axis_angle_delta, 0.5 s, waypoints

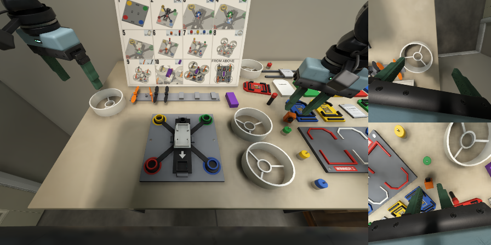R 489 -316 53, 0 1 -100, 42 91 1, 34. L 550 291 101, 0 0 -100, 34 94 0, 110. Base. Head 0 52. Camera 229 0 318, 62 0 -79, 0 -100 0

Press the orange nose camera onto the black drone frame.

right position: -0.2 0.0 -2.8; rotation: -0.24 0.97 0.07 0.1
left position: 0.0 0.0 0.1; rotation: 0.40 -0.04 0.91 0.3
base: 0.0 0.0 0.0
